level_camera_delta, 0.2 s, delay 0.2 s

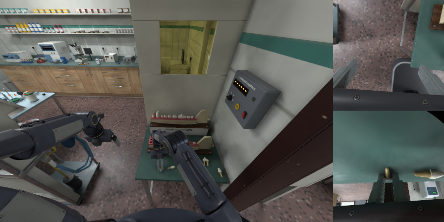R -40 773 353, 11 73 -67, 99 -1 16, 13. L -325 526 368, 0 98 17, 100 0 -1, 110. Base. Camera 789, 0 62 78, 100 0 0

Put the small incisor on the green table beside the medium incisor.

R500501500500500500513 L500500500 B500500500
